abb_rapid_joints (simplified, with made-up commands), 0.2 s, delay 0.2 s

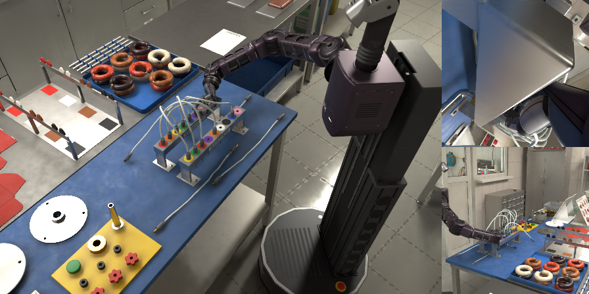R joints 52 61 -73 74 -11 59 -13, 532 -210 124, 79 59 -18, -59 80 0, 10, tips 11 27 104, 20 50 105, 4 50 104, -8 36 47, -18 36 43. Torso joints 743. Base. Camera 524 875 1077, -5 -68 -73, -100 7 0
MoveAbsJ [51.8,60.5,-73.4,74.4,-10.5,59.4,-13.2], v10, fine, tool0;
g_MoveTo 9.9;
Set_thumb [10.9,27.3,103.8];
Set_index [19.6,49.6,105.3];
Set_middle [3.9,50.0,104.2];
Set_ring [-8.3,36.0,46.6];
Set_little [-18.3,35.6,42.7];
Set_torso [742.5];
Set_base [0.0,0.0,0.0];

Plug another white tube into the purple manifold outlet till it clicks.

MoveAbsJ [51.1,59.5,-73.4,72.4,-10.6,60.2,-14.1], v40, fine, tool0;
g_MoveTo 0.0;
Set_thumb [17.9,61.3,85.8];
Set_index [16.6,32.6,97.3];
Set_middle [3.9,33.0,94.3];
Set_ring [-8.4,36.2,46.3];
Set_little [-18.1,35.6,42.8];
Set_base [0.0,0.1,0.0];
